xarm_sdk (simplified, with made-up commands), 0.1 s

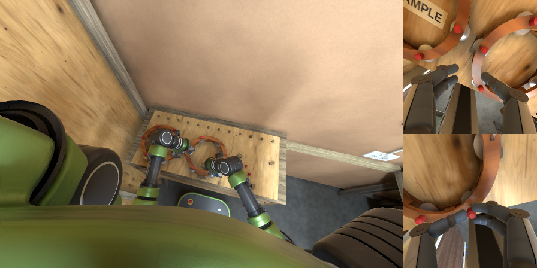R 301 9 76, 0 -1 -100, -18 -98 0, 6, tips 0 -12 129, 12 12 131, -12 11 131. L 349 180 118, 0 0 -100, 41 -91 0, 40, tips 0 29 145, 12 -28 146, -12 -28 146. Base. Camera 92 16 941, 43 11 -90, 24 -97 0
right.set_servo_cartesian([301.3, 9.2, 75.6, 179.7, -0.1, -10.3])
right.set_gripper_position(39)
right.move_thumb(0.0, -11.7, 129.4)
right.move_index(11.5, 11.8, 130.6)
right.move_middle(-11.5, 10.7, 130.7)
left.set_servo_cartesian([348.6, 180.0, 117.8, -180.0, 0.0, 24.1])
left.set_gripper_position(273)
left.move_thumb(0.0, 29.3, 145.4)
left.move_index(11.5, -28.1, 146.3)
left.move_middle(-11.5, -28.2, 146.2)
base.move(0.0, 0.0, 0.0)

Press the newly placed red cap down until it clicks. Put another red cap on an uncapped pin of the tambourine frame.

right.set_servo_cartesian([301.0, 9.1, 74.6, 179.8, 0.0, -10.2])
right.set_gripper_position(15)
right.move_thumb(0.0, -9.8, 128.5)
right.move_index(11.5, 10.4, 130.2)
right.move_middle(-11.5, 9.3, 129.8)
left.set_servo_cartesian([348.2, 179.9, 117.6, -180.0, 0.0, 24.1])
left.set_gripper_position(274)
left.move_thumb(0.0, 29.5, 145.2)
left.move_index(11.5, -28.2, 146.2)
left.move_middle(-11.5, -28.3, 146.1)
base.move(-0.1, 0.0, 0.0)
